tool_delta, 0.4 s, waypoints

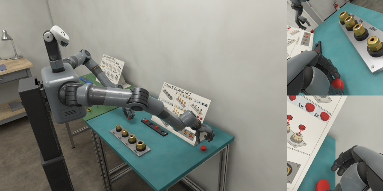R 276 887 1107, 0 100 -1, 96 0 28, 42, tips 17 17 123, 26 76 124, 6 76 124, -13 40 67. L -194 911 1468, 0 100 0, -71 0 70, 20, tips 17 -29 124, 25 -66 125, 6 -66 125, -13 -40 60. Base. Camera 959, -4 45 89, 100 9 0

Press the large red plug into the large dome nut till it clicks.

R500500500t500499500i501501500m500501500r500500500 L540447456501500499486t502487497i500506498m500508497r500499498 B500500500
